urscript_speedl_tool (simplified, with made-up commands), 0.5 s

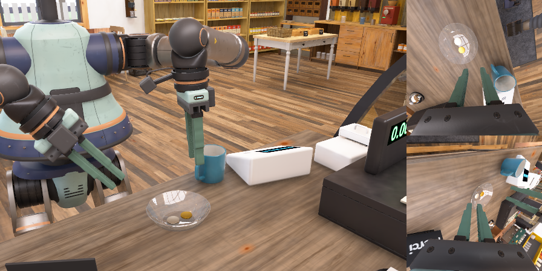R -157 315 569, 64 76 13, 67 -63 39, 12. L -11 308 655, 7 100 -3, -33 5 94, 29. Camera 1299, 0 38 93, 100 -1 0

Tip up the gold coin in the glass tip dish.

right: speedl(in_tool([-0.007, -0.013, 0.023, -0.10, -0.02, 0.00]), a=5)
right: rq_move(218)
left: speedl(in_tool([0.071, -0.069, 0.080, -0.10, 0.06, -0.35]), a=5)
left: rq_move(164)
